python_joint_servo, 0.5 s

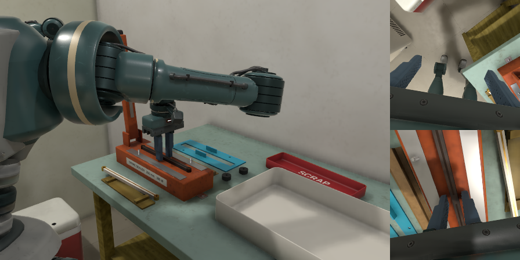R joints 62 70 -74 129 -104 87 7, 336 -270 69, 0 0 -100, -77 64 0, 24. L joints 87 26 -77 93 88 -102 66, 473 87 192, 0 0 -100, 0 -100 0, 110. Torso joints 394. Base. Camera -517 -463 462, 93 11 -34, 12 -99 0
right.servo_j([1.079, 1.227, -1.298, 2.256, -1.816, 1.524, 0.130])
right.gripper.move(0.024)
left.servo_j([1.516, 0.455, -1.338, 1.624, 1.531, -1.782, 1.159])
left.gripper.move(0.110)
torso.move(0.394)
base.move(0.000, 0.000, 0.000)

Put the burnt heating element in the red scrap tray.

right.servo_j([1.077, 1.233, -1.295, 2.255, -1.811, 1.514, 0.124])
right.gripper.move(0.007)
